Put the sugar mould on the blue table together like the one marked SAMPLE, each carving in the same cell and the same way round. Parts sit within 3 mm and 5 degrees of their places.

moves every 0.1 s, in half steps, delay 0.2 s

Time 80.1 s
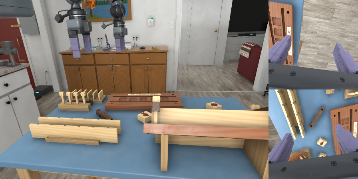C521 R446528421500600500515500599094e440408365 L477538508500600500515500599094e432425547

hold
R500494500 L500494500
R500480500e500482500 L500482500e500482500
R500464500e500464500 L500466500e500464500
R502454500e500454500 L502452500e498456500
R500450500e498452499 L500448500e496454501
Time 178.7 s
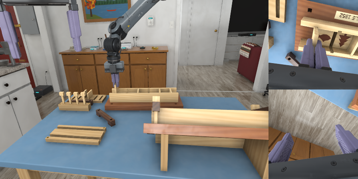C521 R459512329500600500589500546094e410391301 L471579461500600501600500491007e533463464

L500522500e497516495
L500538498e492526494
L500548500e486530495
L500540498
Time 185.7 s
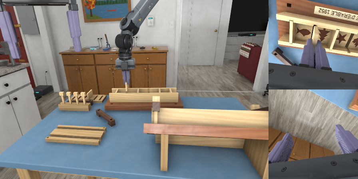C521 R459512329500600500589500547094e410391301 L486576460500600500600500491007e540452459

L500502500
L500506498
L500508498
L498510499
L498512499
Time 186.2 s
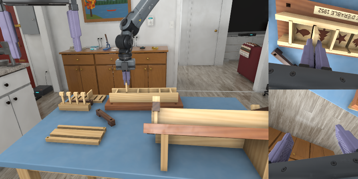C521 R459512329500600500589500546094e410391301 L486576460500600500600500491007e540452459

L500512498
L502508500
hold
hold
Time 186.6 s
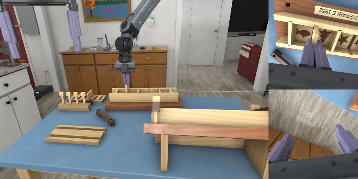C521 R459512329500600500589500546094e410391301 L486579460500600500600500491007e540454460

L500500500
L500510500
L500522500
L500538500
L500548500
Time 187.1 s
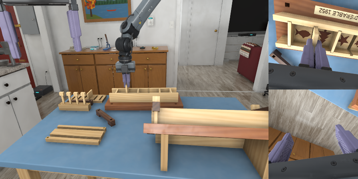C521 R459512329500600500589500546094e410391301 L486580460500600500600500491007e539455460

L500540500
L500526500500498500513
L500514500
hold
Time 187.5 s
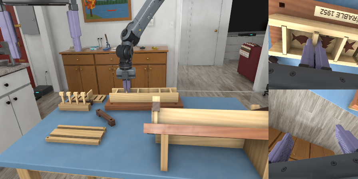C521 R459512329500600500589500546094e410391301 L486589460500600500600500491007e537461460

hold
hold
hold
L500482500
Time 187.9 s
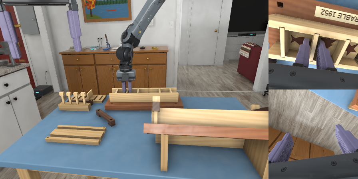C521 R459512329500600500589500546094e410391301 L486590460500600500600500492020e536463460

L498464500500500500504
L487440507500502500500
L466430513
L430460526500502500500
